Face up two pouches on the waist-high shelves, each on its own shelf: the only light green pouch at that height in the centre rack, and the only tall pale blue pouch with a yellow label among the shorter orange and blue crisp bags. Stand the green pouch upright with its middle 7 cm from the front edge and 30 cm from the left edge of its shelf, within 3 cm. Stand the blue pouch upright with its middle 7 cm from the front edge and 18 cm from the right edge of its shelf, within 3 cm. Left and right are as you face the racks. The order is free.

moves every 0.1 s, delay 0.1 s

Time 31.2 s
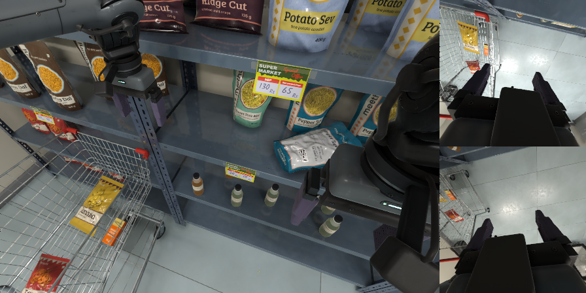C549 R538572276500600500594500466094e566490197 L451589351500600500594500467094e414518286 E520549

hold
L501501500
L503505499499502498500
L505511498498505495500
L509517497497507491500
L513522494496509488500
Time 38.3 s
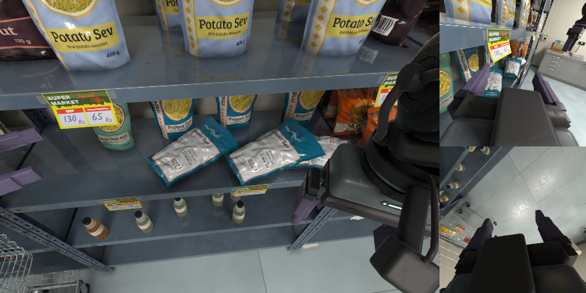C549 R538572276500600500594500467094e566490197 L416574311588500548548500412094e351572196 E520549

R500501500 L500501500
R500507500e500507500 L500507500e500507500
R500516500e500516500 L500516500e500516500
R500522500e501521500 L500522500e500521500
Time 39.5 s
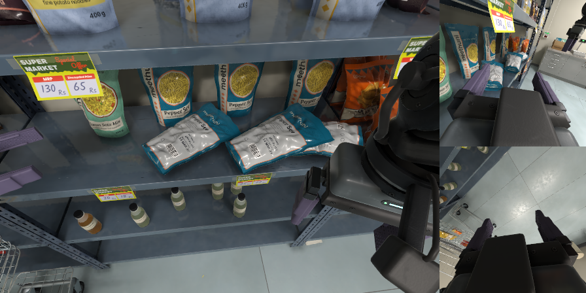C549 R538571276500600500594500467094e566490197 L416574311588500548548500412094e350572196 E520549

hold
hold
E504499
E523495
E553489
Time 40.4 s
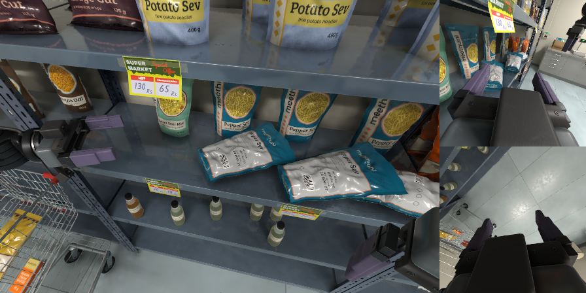C545 R552573257500600500575500434094e548492174 L452576336599500511511500401094e349574253 E542545

E586482
E552489
hold
hold
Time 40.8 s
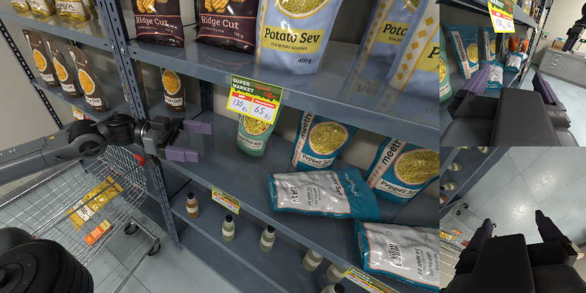C540 R559575236500600500547500412094e526493159 L493577345597500476476500403094e366575304 E562540

hold
hold
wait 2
L500501514500496501500
L501502530500491501500
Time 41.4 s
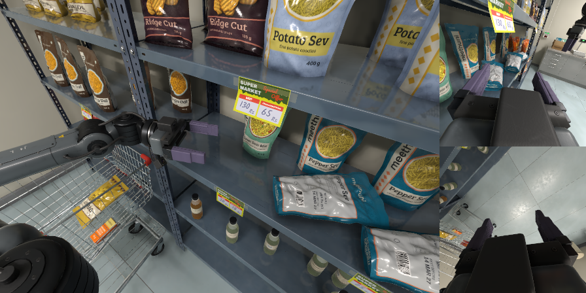C540 R559575235500600500545500411094e525493159 L495577345597500475475500403094e368575307 E563540

L501502542500488501500
L501503549499486502500
L500503551499484502500
L500503551500484502500
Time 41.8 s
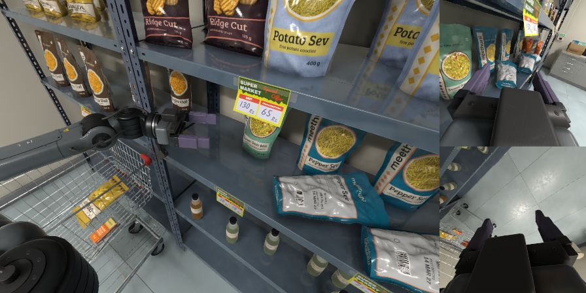C540 R559575235500600500545500411094e525493159 L495578362600502491491499400094e370574310 E563540

L503503551500485502500
L506503551500485502500
L511502550500485502500
L515501548500485502500
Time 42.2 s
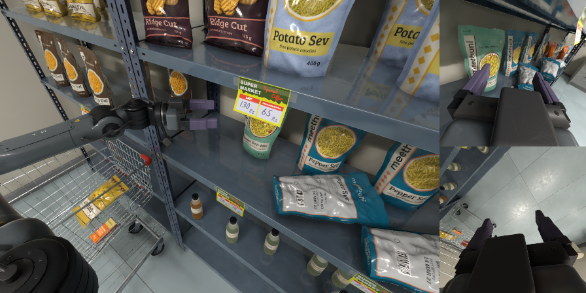C540 R559575235500600500545500411094e525493159 L497580387598505516517499401094e376573320 E563540

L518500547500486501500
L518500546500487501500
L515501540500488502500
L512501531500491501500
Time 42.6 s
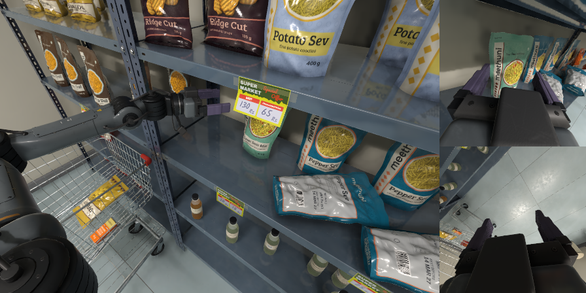C540 R559575235500600500545500411094e525493159 L503580406594507534534499406094e383573328 E563540

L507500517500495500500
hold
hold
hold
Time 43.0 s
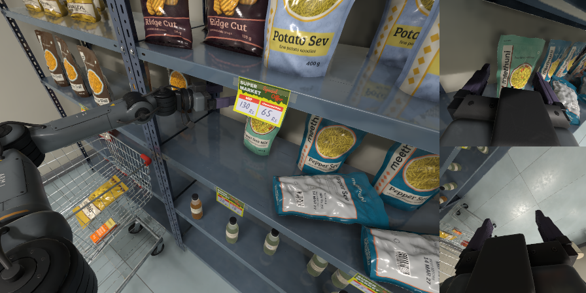C540 R559575235500600500545500411094e525493159 L506580414591508542542500409094e388573333 E563540

hold
L506500505500501500500
L512500511500503500500
L518499515500504500500
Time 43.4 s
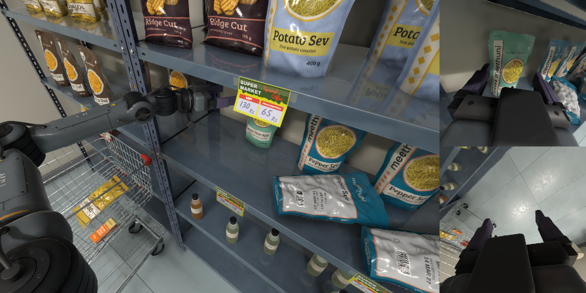C540 R559575235500600500545500411094e525493159 L507580415591508541541500409094e389573334 E563540

L520499518500505500500
L521499519500505500500
L521499519500505500500
L521499518500505500500
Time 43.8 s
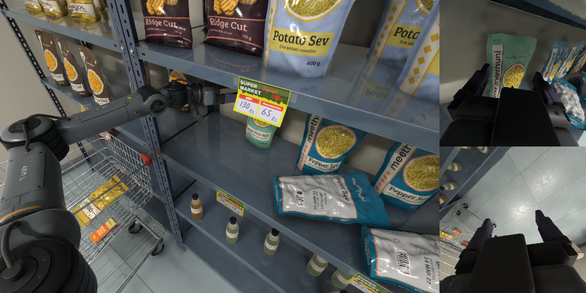C540 R559575235500600500545500411094e525493159 L517579424594508533533500406094e402574343 E563540

L520500518500504500500
L517500516500504500500
L514499512500503500500
L507499507
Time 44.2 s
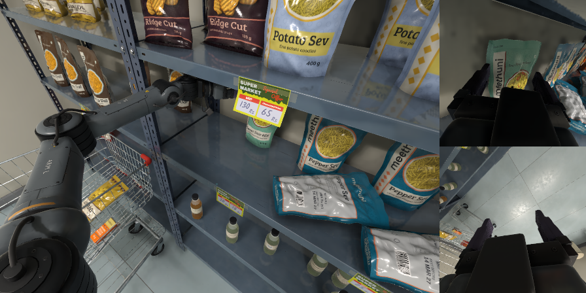C540 R559575235500600500545500411094e525493159 L524579431596508527527500404094e411575348 E563540

L502500502
L499500500500500500500
hold
hold
